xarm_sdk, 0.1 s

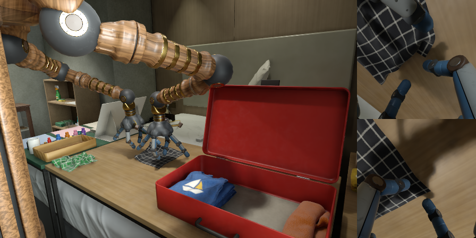R 596 11 61, 0 0 -100, -98 -22 0, 41, tips 0 -30 179, 146 0 157, 0 30 179, -144 0 160. L 617 231 73, 17 6 -98, -93 -31 -18, 40, tips 0 30 179, 146 0 157, 0 -30 179, -146 0 158. Base. Camera -184 -768 502, 75 63 -23, 64 -77 -4
right.set_servo_cartesian([595.9, 10.7, 60.7, 179.8, -0.2, -77.3])
right.set_gripper_position(177)
right.move_thumb(0.0, -30.2, 178.9)
right.move_index(145.8, -0.1, 157.2)
right.move_middle(-0.1, 30.0, 178.8)
right.move_ring(-143.8, 0.0, 159.6)
left.set_servo_cartesian([616.9, 231.0, 73.1, -169.5, 0.4, -71.7])
left.set_gripper_position(174)
left.move_thumb(0.0, 30.0, 178.8)
left.move_index(146.2, 0.2, 157.3)
left.move_middle(-0.2, -29.7, 179.0)
left.move_ring(-145.8, 0.0, 157.6)
base.move(0.0, 0.0, 0.0)

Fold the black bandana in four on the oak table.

right.set_servo_cartesian([596.6, 12.6, 43.5, 180.0, -0.2, -77.3])
right.set_gripper_position(176)
right.move_thumb(0.0, -30.9, 179.1)
right.move_index(145.9, -0.1, 157.1)
right.move_middle(-0.1, 29.8, 178.8)
right.move_ring(-147.1, 0.0, 156.3)
left.set_servo_cartesian([621.0, 227.9, 54.7, -168.5, 0.2, -71.5])
left.set_gripper_position(177)
left.move_thumb(0.0, 29.8, 178.8)
left.move_index(146.4, 0.3, 157.7)
left.move_middle(-0.2, -30.1, 179.1)
left.move_ring(-146.5, 0.0, 157.0)
base.move(0.1, 0.1, 0.0)
